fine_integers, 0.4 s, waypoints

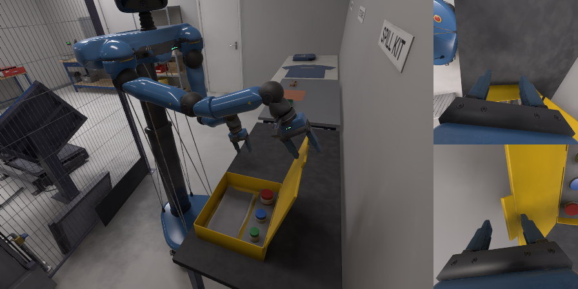R 858 -82 1276, 53 14 -84, -81 -21 -55, 63. L 464 135 1011, 30 8 -95, 92 24 31, 60. Base. Camera 1032 -694 1702, -58 62 -54, 77 63 -10
85806,-8155,127556,-20955,16142,-4828,6308,46429,13475,101085,17824,23182,3679,5974,0,0,0

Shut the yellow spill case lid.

83124,-9374,125005,-20953,16154,-4796,4208,46442,13436,101057,17870,23200,3560,5961,-15,23,-5
